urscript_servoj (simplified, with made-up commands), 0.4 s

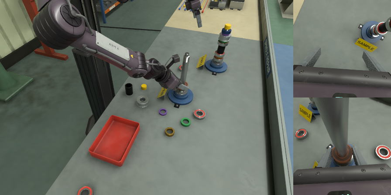R joints 48 40 -108 87 8 -9 -121, 465 -40 897, 46 60 -65, 80 -61 0, 50. L joints -18 -1 9 122 49 -83 -29, 381 364 1021, 30 17 -94, 50 -87 0, 110. Torso joints 945. Base. Camera 648 -691 1477, -35 61 -71, 88 48 -1
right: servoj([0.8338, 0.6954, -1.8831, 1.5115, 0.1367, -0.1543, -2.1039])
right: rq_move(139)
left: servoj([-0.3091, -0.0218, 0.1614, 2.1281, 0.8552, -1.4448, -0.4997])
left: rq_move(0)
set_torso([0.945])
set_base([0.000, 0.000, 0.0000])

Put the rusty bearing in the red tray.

right: servoj([0.8750, 0.7579, -1.8699, 1.6237, 0.1060, -0.1913, -2.1009])
right: rq_move(163)
left: servoj([-0.3098, -0.0282, 0.1650, 2.1281, 0.8529, -1.4409, -0.5034])
set_base([0.000, 0.000, 0.0001])
